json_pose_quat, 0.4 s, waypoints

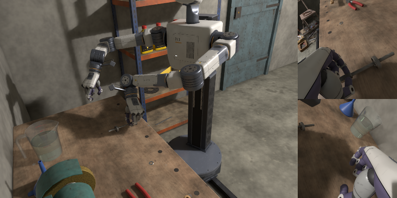R 607 -269 463, 0 1 -100, 97 24 0, 30, tips 16 16 107, 16 78 108, 6 43 74, -10 40 66, -21 39 60. L 602 -41 370, 30 -10 -95, -34 -94 0, 2, tips 17 -33 107, 19 -55 110, 6 -45 62, -10 -43 56, -22 -42 51. Base. Camera 1218 612 1015, -67 -56 -49, -61 79 -7
{"right": {"position": [0.607, -0.269, 0.463], "rotation": [0.005, -0.618, -0.786, -0.004], "gripper": 0.030, "thumb": [0.016, 0.016, 0.107], "index": [0.016, 0.078, 0.108], "middle": [0.006, 0.043, 0.074], "ring": [-0.010, 0.040, 0.066], "little": [-0.021, 0.039, 0.060]}, "left": {"position": [0.602, -0.041, 0.370], "rotation": [0.026, 0.972, -0.170, 0.157], "gripper": 0.002, "thumb": [0.017, -0.033, 0.107], "index": [0.019, -0.055, 0.110], "middle": [0.006, -0.045, 0.062], "ring": [-0.010, -0.043, 0.056], "little": [-0.022, -0.042, 0.051]}, "base": [0.000, 0.000, 0.000]}

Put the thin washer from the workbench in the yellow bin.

{"right": {"position": [0.607, -0.272, 0.459], "rotation": [0.004, -0.618, -0.786, -0.003], "gripper": 0.031, "thumb": [0.016, 0.015, 0.107], "index": [0.016, 0.077, 0.108], "middle": [0.006, 0.043, 0.073], "ring": [-0.010, 0.040, 0.065], "little": [-0.021, 0.039, 0.059]}, "left": {"position": [0.602, -0.041, 0.360], "rotation": [0.027, 0.972, -0.171, 0.158], "gripper": 0.000, "thumb": [0.020, -0.051, 0.096], "index": [0.023, -0.034, 0.093], "ring": [-0.011, -0.043, 0.056], "little": [-0.021, -0.042, 0.051]}}
